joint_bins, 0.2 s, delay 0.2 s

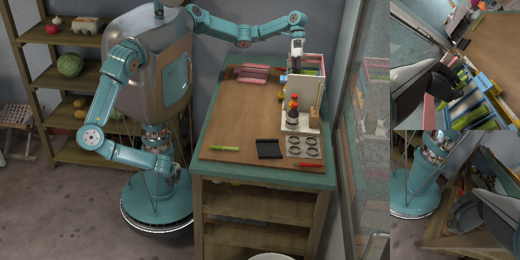R joints 1 52 -38 102 79 -51 -83, 251 -237 640, 0 0 -100, -10 100 0, 19, tips 15 30 124, 24 64 125, 6 64 126. L joints 53 45 -11 81 77 -96 -59, 546 371 968, 12 6 -99, -37 93 1, 13, tips 15 -32 124, 24 -60 125, 6 -60 126. Torso joints 279. Base. Camera 987 -1255 1836, -42 69 -59, 86 50 -3

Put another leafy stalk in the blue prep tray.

128 128 128 128 128 128 128 51 128 128 128 128 128 128 128 128 128 125 127 128 127 127 131 126 1 128 128 128 128 128 128 128 128 128 128 128 128 128
